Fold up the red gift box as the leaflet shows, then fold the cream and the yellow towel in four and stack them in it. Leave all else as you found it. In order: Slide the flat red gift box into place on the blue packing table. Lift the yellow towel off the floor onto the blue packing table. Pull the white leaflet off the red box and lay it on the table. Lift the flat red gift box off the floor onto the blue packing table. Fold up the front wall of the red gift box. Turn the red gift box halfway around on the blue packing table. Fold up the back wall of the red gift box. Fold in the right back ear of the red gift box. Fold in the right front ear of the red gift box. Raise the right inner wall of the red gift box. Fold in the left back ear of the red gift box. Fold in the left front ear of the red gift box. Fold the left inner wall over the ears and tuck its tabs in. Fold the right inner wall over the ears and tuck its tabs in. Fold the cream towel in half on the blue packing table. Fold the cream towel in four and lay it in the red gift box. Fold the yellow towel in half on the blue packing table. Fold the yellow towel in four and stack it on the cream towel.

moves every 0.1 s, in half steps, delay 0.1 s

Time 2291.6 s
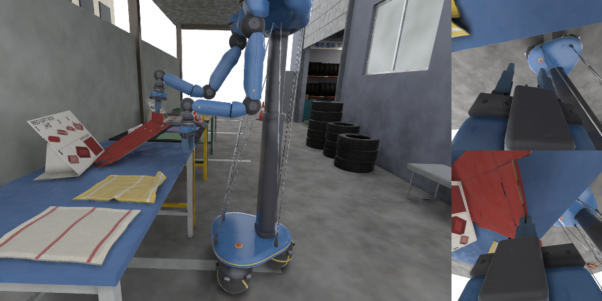C516 R389546633493600495580509559002e469511653 L453585550500600500536500593051e533524556

R545576533484500527500
R567614550476500537500
R569624553472500539500
R555632541472500539500
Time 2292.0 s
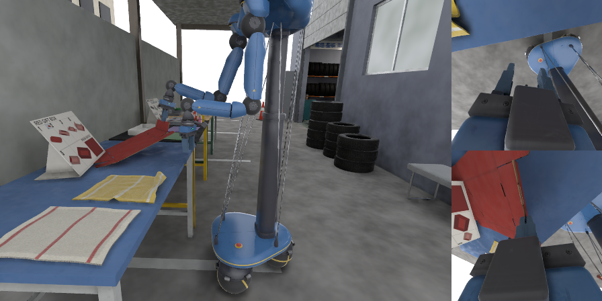C516 R401567642470593479575536556002e497523661 L453585551500600499536500593051e533524556

R540642526471500537500
R533646519470500538500
R525612517476502529500
R513552513490502514500
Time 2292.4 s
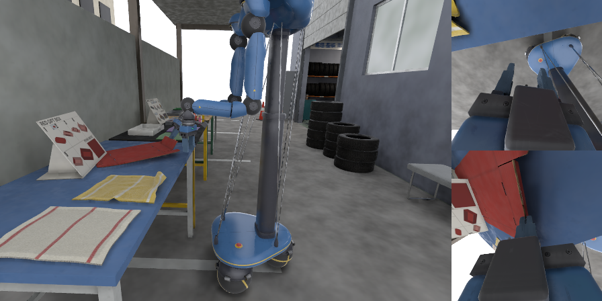C516 R409596647447576462561565545002e515525663 L453585551500600500536500593051e533524556

R496480500506500494500
R481408486517500475500
R469364477525502465500
R462354474529502463500
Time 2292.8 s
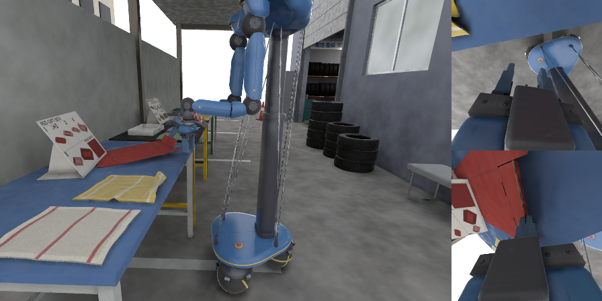C516 R405580645459586470569551552002e509524663 L453585551500600499536500593051e533524556

R450362466529502460500
R436370455529502460500
R430370450528502461500
R447396460522502472500
